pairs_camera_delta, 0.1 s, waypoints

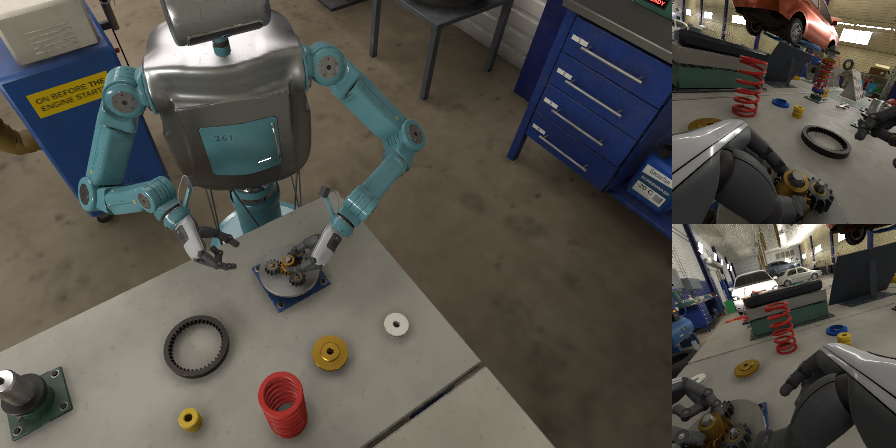R -243 71 1062, 81 33 48, 3 80 -60, 29, tips 15 16 124, 15 77 125, 6 44 74. L -109 92 1106, -84 35 42, -2 -79 62, 13, tips 15 -27 124, 15 -66 125, 7 -45 63. Base. Camera 1011, 0 -60 -80

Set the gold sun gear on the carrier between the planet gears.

R: position x=+0 y=+0 z=+0 rotation rx=-0.3 ry=+0.3 rz=-0.7 grip=+1 thumb thumb_x=+0 thumb_y=-1 thumb_z=+0 index index_x=+0 index_y=+0 index_z=+0 middle middle_x=+0 middle_y=+0 middle_z=-1 | L: position x=+1 y=-1 z=+0 rotation rx=+0.1 ry=+0.2 rz=-0.3 grip=+1 thumb thumb_x=+0 thumb_y=+1 thumb_z=+0 index index_x=+0 index_y=-1 index_z=+0 middle middle_x=+0 middle_y=+0 middle_z=+0 | base forward=+0 left=+0 turn_left=+0.0
